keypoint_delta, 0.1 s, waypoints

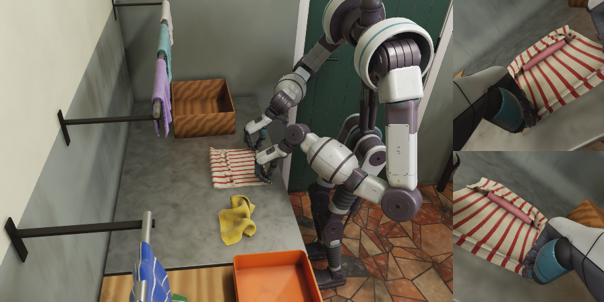R 123 1092 1475, -1 100 0, -100 -1 -10, 0, tips 19 47 154, 26 64 155, 6 61 154. L 157 1092 1265, 1 100 -1, 99 -1 10, 0, tips 21 -47 154, 29 -64 155, 5 -61 154. Base. Camera 1913, 0 60 80, 100 1 0

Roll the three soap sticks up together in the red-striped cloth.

R496503500501500502501500502t505527490i502480492m501494497 L498504498500500502500500502t503471489i499519492m501507496 B500500500
